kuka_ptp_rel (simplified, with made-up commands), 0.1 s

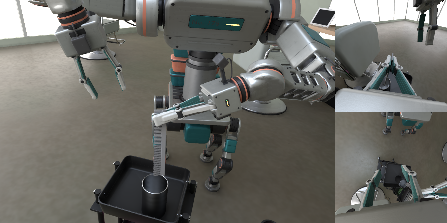R joints -43 119 80 97 156 -113 64, 589 -345 854, -17 30 -94, -15 93 32, 70. L joints 94 10 -66 81 100 -44 153, 710 -195 839, 18 -92 -36, -98 -12 -18, 3. Torso joints 105. Camera 1171 -197 1119, -87 3 -49, 0 100 7

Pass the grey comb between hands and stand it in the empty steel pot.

L: PTP_REL {A1 -0.13, A2 -0.49, A3 0.41, A4 -1.11, A5 1.17, A6 -0.40, A7 -0.35}
L: GRIP(0.0)
